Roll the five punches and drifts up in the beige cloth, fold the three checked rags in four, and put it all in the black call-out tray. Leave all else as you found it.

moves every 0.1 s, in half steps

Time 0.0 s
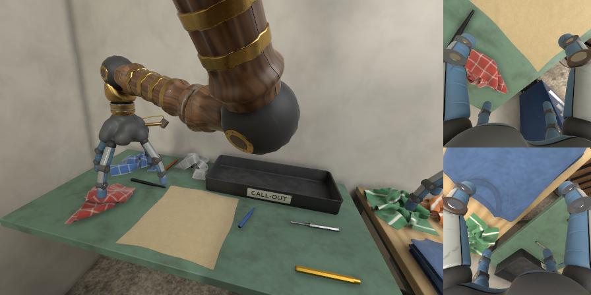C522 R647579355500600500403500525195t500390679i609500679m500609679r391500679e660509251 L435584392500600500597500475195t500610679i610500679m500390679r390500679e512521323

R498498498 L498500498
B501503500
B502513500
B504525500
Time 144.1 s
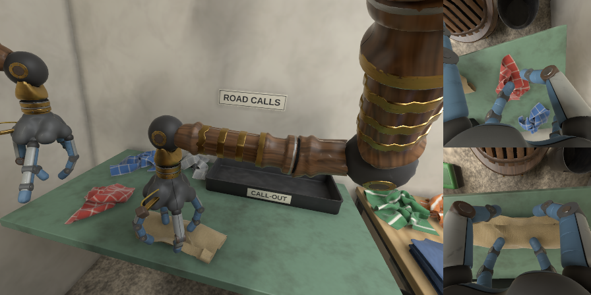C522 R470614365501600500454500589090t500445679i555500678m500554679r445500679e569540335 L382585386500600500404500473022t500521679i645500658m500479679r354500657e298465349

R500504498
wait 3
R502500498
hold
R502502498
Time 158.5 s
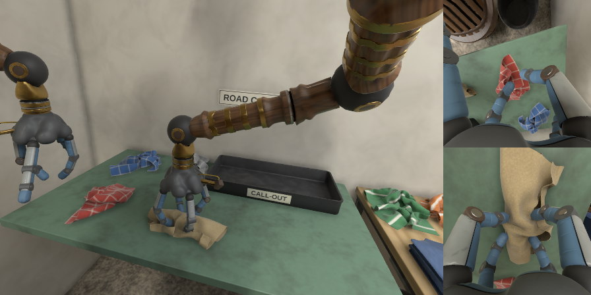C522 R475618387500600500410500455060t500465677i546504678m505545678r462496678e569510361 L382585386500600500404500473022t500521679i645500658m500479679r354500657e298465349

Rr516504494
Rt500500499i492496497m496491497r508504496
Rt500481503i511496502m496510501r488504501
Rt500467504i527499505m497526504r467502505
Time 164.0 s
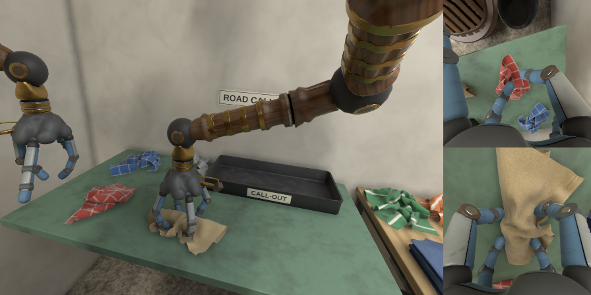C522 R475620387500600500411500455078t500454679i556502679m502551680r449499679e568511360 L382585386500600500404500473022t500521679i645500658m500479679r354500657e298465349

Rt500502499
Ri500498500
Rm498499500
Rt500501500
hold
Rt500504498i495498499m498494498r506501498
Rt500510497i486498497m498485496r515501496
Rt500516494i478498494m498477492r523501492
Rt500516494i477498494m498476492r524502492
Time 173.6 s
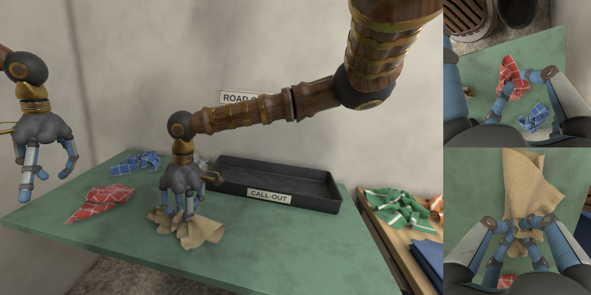C522 R475615387500600499411499455008t500487677i518500675m501515676r486501676e569509361 L382585386500600500404500473022t500521679i645500658m500479679r354500657e298465349

Rt500502499i502500501
Rr503499499
hold
Rt500498500i502500500m499502500r499499500
Rt500488501i509500502m499511502r489499502
Rt500480502i514500503m499518503r481500503
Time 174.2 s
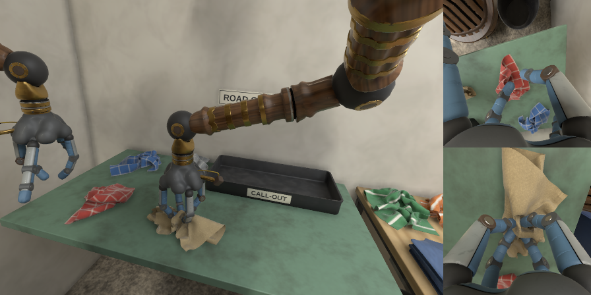C522 R475615387500600499410500455020t500481678i524500677m500520677r482500677e569509361 L382585386500600500404500473022t500521679i645500658m500479679r354500657e298465349

Rt500481502i513500503m500517503r481500503
hold
Rt500496500
hold
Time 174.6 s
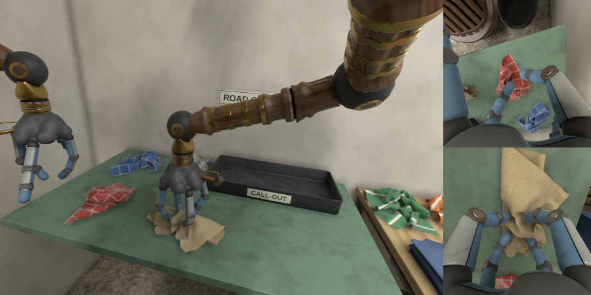C522 R475615387500600499410500455049t500466679i534500679m500534679r466500679e569509361 L382585386500600500404500473022t500521679i645500658m500479679r354500657e298465349

hold
Rt500494500i506500500m500506500r494500500
Rt500488500i512500500m500512500r488500500
Rt500484500i516500500m500516500r483500500
Rt500483500i518500500m500518500r481500500
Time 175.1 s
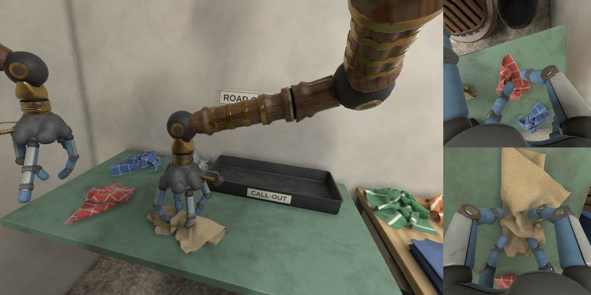C522 R475615387500600499410500455074t500452679i546500679m500546679r453500679e569509361 L382585386500600500404500473022t500521679i645500658m500479679r354500657e298465349

Rt500485500i516500500m500516500r484500500
hold
hold
hold
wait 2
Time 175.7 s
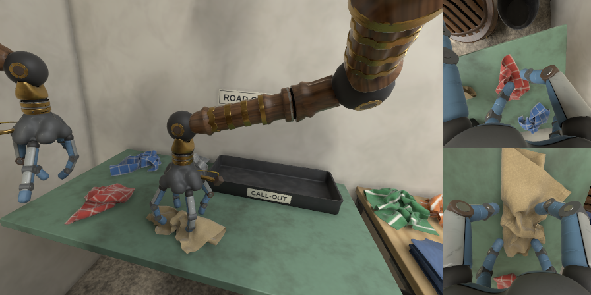C522 R475615387500600499410500455100t500440679i560500679m500560679r440500679e569509361 L382585386500600500404500473022t500521679i645500658m500479679r354500657e298465349

hold
R502494498
R504486496
R506470494
R506458494502502500500
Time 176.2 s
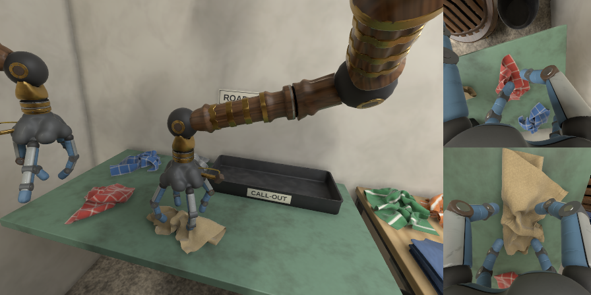C522 R475612387500600499410500456100t500440679i560500679m500560679r440500679e571508361 L382585386500600500404500473022t500521679i645500658m500479679r354500657e298465349

R508464492502512500500
R513476489500522500500
R523484485500526500500
R529486480500528500500
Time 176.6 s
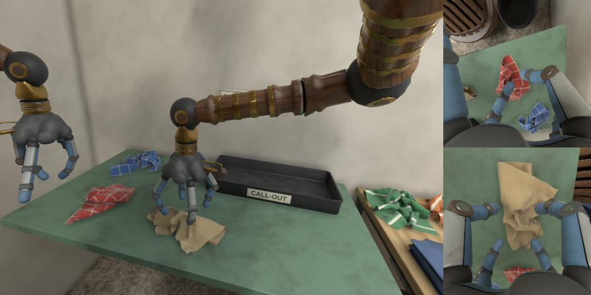C522 R478606385500600501405500469100t500440679i560500679m500560679r440500679e575507358 L382585386500600500404500473022t500521679i645500658m500479679r354500657e298465349

R537486476500530500500
R542488474500528500500e538500472
R546490473500524500500
R546490473498522500500
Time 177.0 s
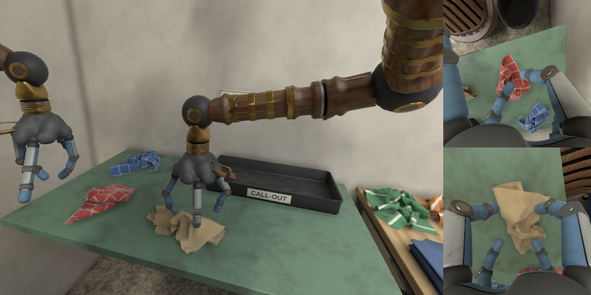C522 R486604380500600501401500487100t500440679i560500679m500560679r440500679e584508351 L382585386500600500404500473022t500521679i645500658m500479679r354500657e298465349

R544490472498520500500
R544490472500518498500
R544492472500518498500
R546492473500518500500
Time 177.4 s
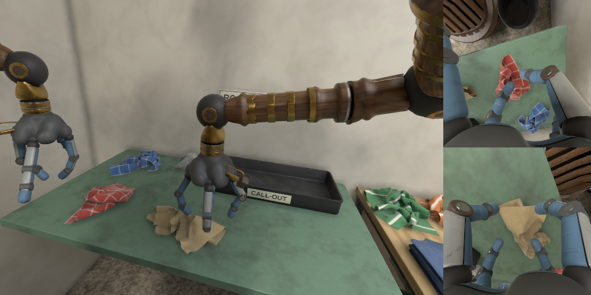C522 R496601374500600501400500504100t500440679i560500679m500560679r440500679e593508342 L382585386500600500404500473022t500521679i645500658m500479679r354500657e298465349

R546492473500518500500
R546492475500518500500
R546492475500518500500
R542494472498516500500
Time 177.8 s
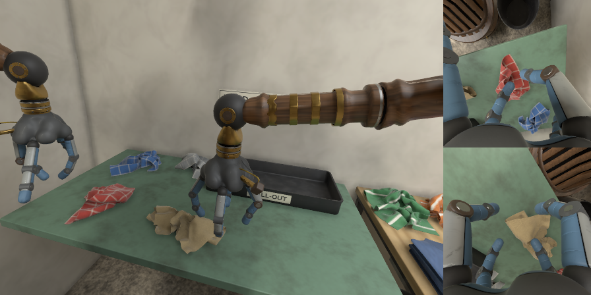C522 R505600369500600501401499517100t500440679i560500679m500560679r440500679e602507332 L382585386500600500404500473022t500521679i645500658m500479679r354500657e298465349

R533494478498512500500
R523496485500508498500e515490485
R513498491500504498500
hold
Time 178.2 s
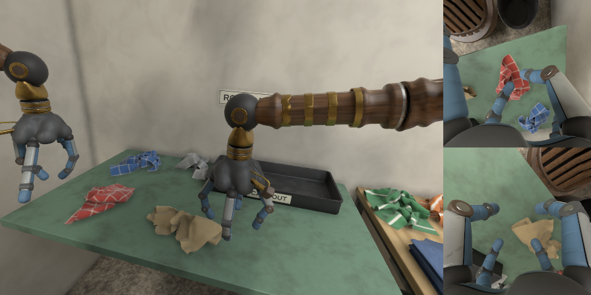C522 R512599365500600501403500525100t500440679i560500679m500560679r440500679e606506327 L382585386500600500404500473022t500521679i645500658m500479679r354500657e298465349

hold
hold
Rt500498501i505500501m500503501r495500501
Rt500486503i520500502m500515503r474500503
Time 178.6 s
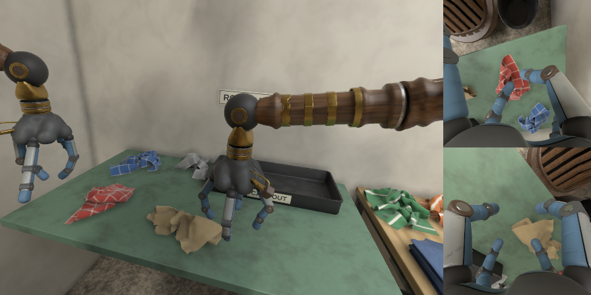C522 R512599365500600500403500525101t500440679i560500679m500560679r440500679e606506327 L382585386500600500404500473022t500521679i645500658m500479679r354500657e298465349

Rt500472503i552500498m500532503r443500496
Rt500462500i571500485m500539500r429500483
Rt500467498i564500477m500536497r440500476
Rt500477496i539500479r472500486
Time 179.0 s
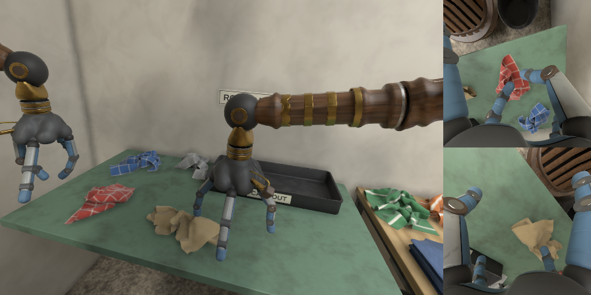C522 R512599365500600500403500525177t500402681i628500671m500599681r371500669e606506327 L382585386500600500404500473022t500521679i645500658m500479679r354500657e298465349

Rt500490498i518500487r488500492
Rt500495499m500504499r493500495
Rr493500495
hold
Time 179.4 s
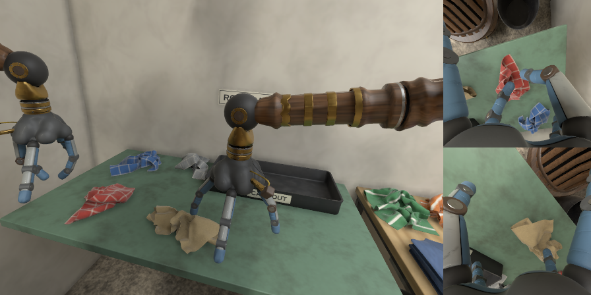C522 R512599365500600500403500525195t500390679i645500658m500609679r355500659e606506327 L382585386500600500404500473022t500521679i645500658m500479679r354500657e298465349

hold
Rt500507500m500494500 L510500497500502500500t500502500m500498500
Rt500512500m500489500 L522502493500504500500
R502500496t500511499m500489499 L537506492500506500500
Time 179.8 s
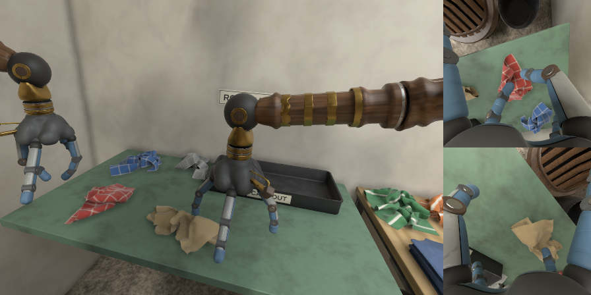C522 R512599365500600500403500525188t500397680i645500658m500604680r356500659e606506327 L384586386500600500403500475025t500522678i645500658m500478679r354500657e299467351

R502500494t500509499m500490499 L547508491500508500500
R500500492t500506500m500489500 L551510489500508500500
R500500492t500505500m500488500 L549510489500510500500
R500500492t500505500m500488500 L549510489500510500500
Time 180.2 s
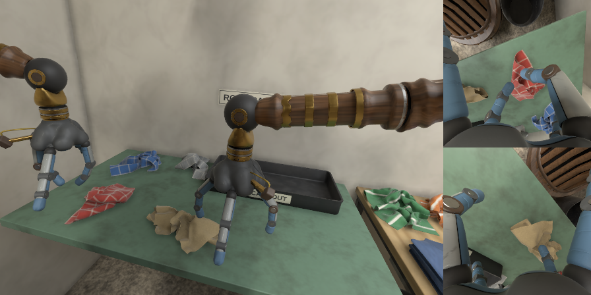C522 R512599364500600500403500525161t500407679i645500658m500588679r356500659e606506326 L396589384500600500402500482026t500523679i645500658m500477679r354500657e304473359

Rt500507500m500488500 L549508489500510500500
R500500494t500508500m500488500 L551510491500510500500
R500500494t500508500m500488500 L551510491500510500500
R500500492t500508500m500488500 L551510491500510500500
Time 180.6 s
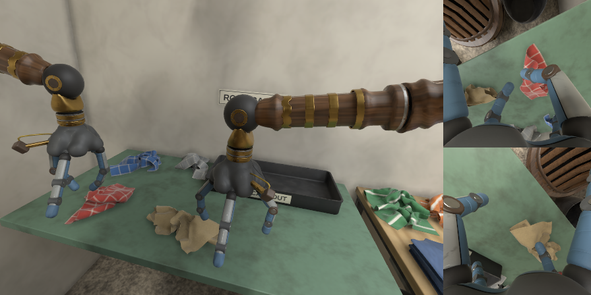C522 R511600363500600500403500525138t500417679i645500658m500574679r356500659e606506326 L407591382500600499401500490026t500523679i645500658m500477679r354500657e311480368

R502500492t500508500m500488500 L549510491502510500500
R502500492t500508500m500488500 L549510491500510500500
R500500492t500508500m500488500 L549512489500510500500
R500500492t500508500m500488500 L549512491500510498500
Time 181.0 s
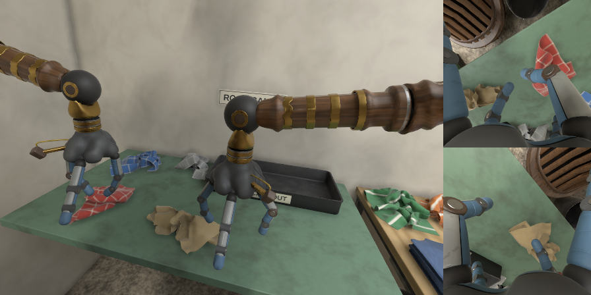C522 R512600362500600500403500525114t500427679i645500658m500560679r356500659e606506325 L418594380500600500400500497026t500523679i645500658m500477679r354500657e319486376

R500502492t500510500m500488500 L547512491500510498500
R500502492t500512500m500488500 L549512491500512500500
R498500492t500512500m500488500 L549514491500512500500
R500500492t500512500m500488500 L548514493502510500500e550520537
